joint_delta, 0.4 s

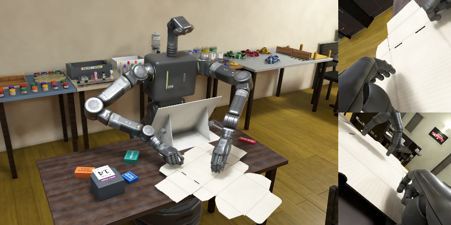R joints 39 65 -73 117 -10 -29 76, 452 -207 15, 37 17 -91, 83 38 40, 28, tips 16 17 106, 16 76 107, 6 44 75, -10 40 67, -21 39 60. L joints 93 11 -117 67 104 -30 -11, 570 -34 47, 2 6 -100, -47 88 4, 88, tips 15 5 124, 21 -98 125, 4 -99 125, -12 -99 122, -27 -95 107. Torso joints 269. Base. Camera 1576 -886 885, -80 45 -40, 48 88 3

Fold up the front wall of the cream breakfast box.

R503498499498503500498501t500500500i500500500m500500500r500500500l500500500 L456483520492488514443501t500500500i500500500m500500500r500500500l499497499 B500500500
